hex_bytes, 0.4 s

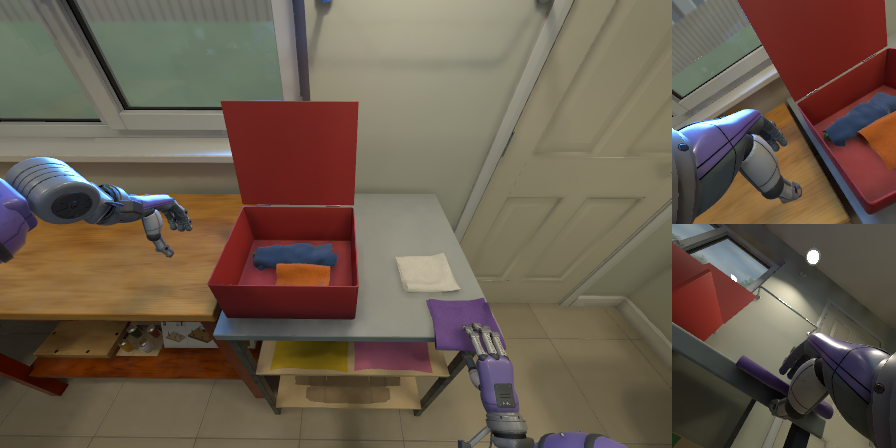R 299 585 256, -1 38 93, 0 -93 38, 40, tips 15 20 124, 21 75 125, 4 76 125, -13 75 122. L -341 386 386, 8 100 0, -1 0 -100, 60, tips 15 -10 124, 21 -85 126, 4 -84 125, -13 -85 121. Base. Head 0 42. Camera 1442, 0 67 74, 100 0 0

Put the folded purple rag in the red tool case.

801817802800800800A608007FA80A80080880D8017E580A800800800800800800800800800607800800800800800800800800800800800800800800800800800
